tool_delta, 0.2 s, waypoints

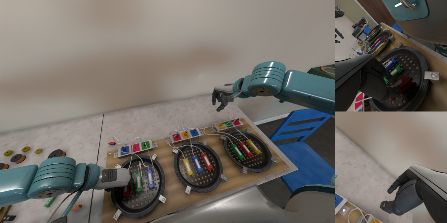R 219 355 356, 0 100 0, -20 0 98, 13, tips 15 27 125, 15 66 125, 6 43 74. L -156 488 76, -1 100 0, -96 -1 -28, 4, tips 15 -33 124, 16 -60 125, 7 -45 63. Base. Head -16 48. Camera 524, 0 74 67, 100 0 0

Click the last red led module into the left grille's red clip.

R500499501500500500501t500500500i500499500m500500500 L500500508500500495496t501489496i502509497m500500500 B501499500 E501500
